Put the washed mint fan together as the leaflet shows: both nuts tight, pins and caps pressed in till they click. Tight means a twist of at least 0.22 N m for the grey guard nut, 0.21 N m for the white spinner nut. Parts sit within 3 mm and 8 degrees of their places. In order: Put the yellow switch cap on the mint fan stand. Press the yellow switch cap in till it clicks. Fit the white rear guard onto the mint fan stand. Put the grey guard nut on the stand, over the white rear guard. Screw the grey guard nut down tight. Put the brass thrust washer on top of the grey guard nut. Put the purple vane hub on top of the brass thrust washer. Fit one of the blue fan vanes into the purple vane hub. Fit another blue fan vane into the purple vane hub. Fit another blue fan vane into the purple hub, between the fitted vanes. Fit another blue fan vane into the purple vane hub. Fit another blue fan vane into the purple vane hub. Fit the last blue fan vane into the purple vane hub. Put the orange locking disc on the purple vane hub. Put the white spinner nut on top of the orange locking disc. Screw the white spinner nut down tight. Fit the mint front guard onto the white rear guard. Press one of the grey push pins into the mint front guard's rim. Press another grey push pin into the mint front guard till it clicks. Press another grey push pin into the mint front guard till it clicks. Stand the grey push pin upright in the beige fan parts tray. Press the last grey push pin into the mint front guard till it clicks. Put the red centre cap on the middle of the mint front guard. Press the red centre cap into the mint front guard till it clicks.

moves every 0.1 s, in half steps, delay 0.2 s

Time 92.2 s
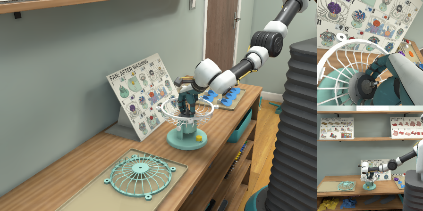C524 R528624512500600501460499592054t515511625i524580625m506580626r490542556l478542551e606561531

R502496500500494500500l500500504
R502496498500474500500t500501500r500500502l500499504
R504496499500452500500r500500502l501499504
R506498501500432500500
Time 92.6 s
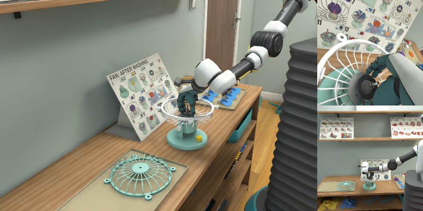C524 R527624512500600501453500588057t515511625i524582625m506583625r491541562l478540557e607564532

R502496500500416500500r499500502
R502498500500406500500
R502496498500398500500r500500502
R502498500500394500500
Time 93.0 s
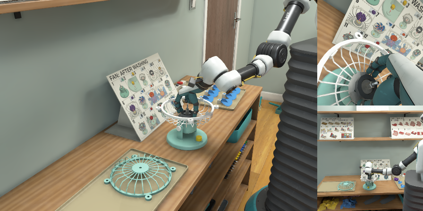C524 R527624512501600500413500549057t515511625i524582625m506583625r490541565l479539559e618579541

R502496500500392502500
R502496498498392500500
R502496498498392500500
R502496498498394500500
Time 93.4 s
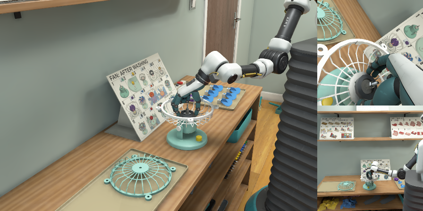C524 R527624512500600501401500484057t515511625i524582625m506583625r490541566l479539559e621586555

R502498498498394500500
R502496498498392498500
R502496498498392498500
R504496499498394498500
